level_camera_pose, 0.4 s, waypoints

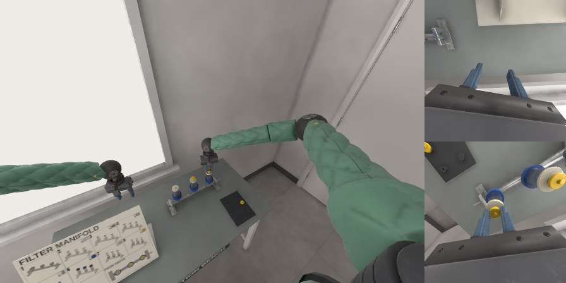R -20 713 661, 0 100 0, -96 0 -27, 23. L -469 699 454, 0 100 0, -96 0 -27, 54. Base. Camera 1710, 0 59 81, 100 0 0
R495678415500600500404500473023 L383675363500600500404500473054 B500500500

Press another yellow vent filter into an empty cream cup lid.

R495678415500600500404500473000 L383674363500600500404500473054
